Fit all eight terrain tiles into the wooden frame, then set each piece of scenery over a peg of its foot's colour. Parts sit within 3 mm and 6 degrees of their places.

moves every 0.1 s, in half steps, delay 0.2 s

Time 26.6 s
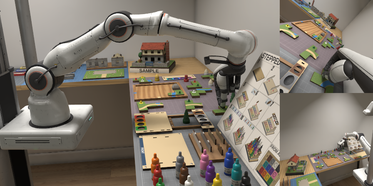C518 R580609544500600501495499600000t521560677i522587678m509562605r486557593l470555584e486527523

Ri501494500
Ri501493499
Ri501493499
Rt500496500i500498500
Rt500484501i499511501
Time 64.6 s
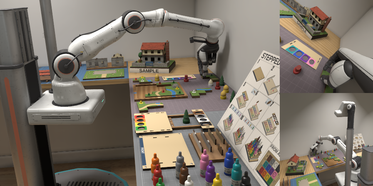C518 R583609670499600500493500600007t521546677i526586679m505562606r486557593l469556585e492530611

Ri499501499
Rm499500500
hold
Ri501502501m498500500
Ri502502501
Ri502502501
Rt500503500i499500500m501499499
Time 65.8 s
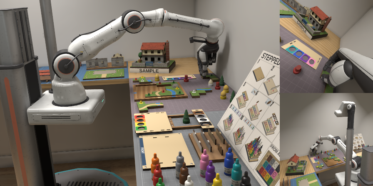C518 R583609669499600500493500600001t522551677i527584678m505562605r486558593l469556585e492530611

Rt501505498i499497498m501500498r500500499l501500499
Rt501507498i500495498m501500495r500500496l501501496
hold
Ri500494498m501500495r500500496l501501496
Rm501500496r500500496l501501497
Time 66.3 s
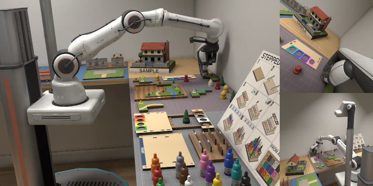C518 R583609669499600500493500600000t521551677i524583678m507562603r486558592l470556584e492530611

Ri499494498m501500496r500500496l500501497
Rt501507498m501500496r500501496l500500497
R497492499m500500496r500501496l500501497
R497470499m500500496l500501497
R497444497502502499500m500501496r499501497l500501497
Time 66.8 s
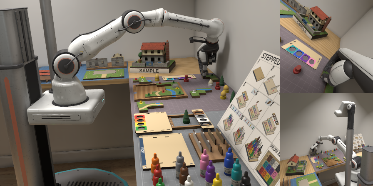C518 R583609669499600500493500600000t521551677i523583678m509562597r486558586l470557578e492530611

R488428492502516499500
R477428486500534500500
R467450483500546500500r500502499
R465482482500550500500
R461498479500554500500
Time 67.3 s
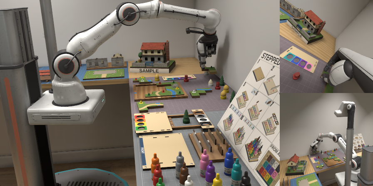C518 R581596668499600501507499600001t521551677i522583678m509563592r486559582l469558574e485518609

R459498478499560498500
R459496478499560498500
R459496478499558498500
R462498481498554501500
R467498483498548501500
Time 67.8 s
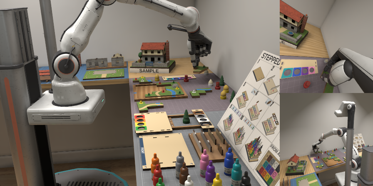C518 R571594663499600501553500585001t521551677i522583678m509563592r486560581l469558574e462496604

R471498486497542499500
R473496487497538499500
R474496489497536499500
R476498488497534499500
R476498488498534501500
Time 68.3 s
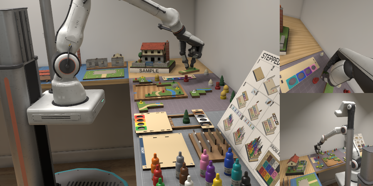C518 R562594658499600502588500548001t521551677i522583678m509563592r486560581l469558574e447489603

R477498486498536501500
R475498487496538502500
R472498485496540502500
R472498484498544501500
R466498481498552501500
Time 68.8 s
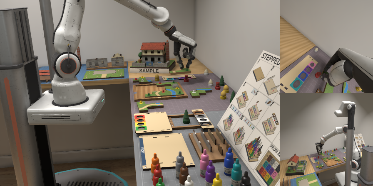C518 R556594655499600503598500518001t521551677i522583678m509563592r486560581l469558574e439486602

R463498478496560500500
R460498477496566500500
R460498477496566502500
R460498476497566503500
R458498476497566503500
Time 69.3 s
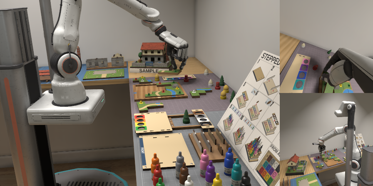C518 R546594650500600503595501469001t521551677i522583678m509563592r486560581l469558574e434485604

R459498478496564502500
R459500478497566503500
R458500476497566503500
R458500476497566503500
R459500478499566503500
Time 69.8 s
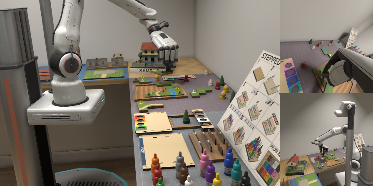C518 R534594644502600502553501415001t521551677i522583678m509563592r486560581l469558574e437486609

R459500478500566504500
R456500477500566504500
R458500476499566503500
R458500476499566503500
R459500478500566504500
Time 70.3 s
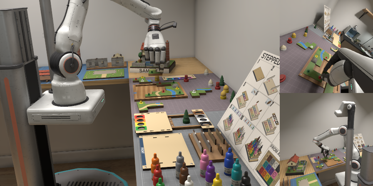C518 R522594637502600501494501400001t521551677i522583678m509563592r486560581l469558574e442489612

R459500478500566504500
R459500478499566503500
R456498477501566502500
R456498477501566502500
R458498476502566504500
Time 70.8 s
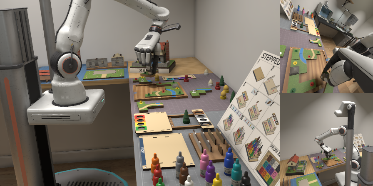C518 R512594632502600499441501419001t521551677i522583678m509563592r486560581l469558574e446490610

R459500478502566504500
R459502478501564502500
R461508479501560502500
R476528484501538502500
R491546493501516502500
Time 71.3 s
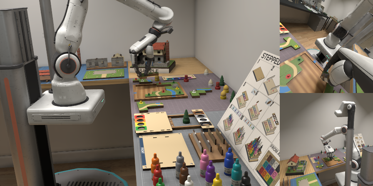C518 R499595625501600498403500476001t521551677i522583678m509563592r486560581l469558574e443487603

R497542499
R497526499
R499510498
R499502498
R499498498
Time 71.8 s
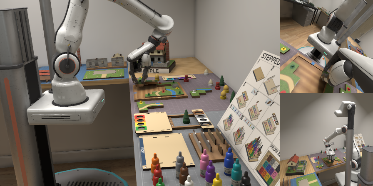C518 R496604624499600497400499494001t521551677i522583678m509563592r486560581l469558574e445488602

hold
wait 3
R497500499502498499500
R497500499501492497500
R496500500499490498500
R496502500500492500500
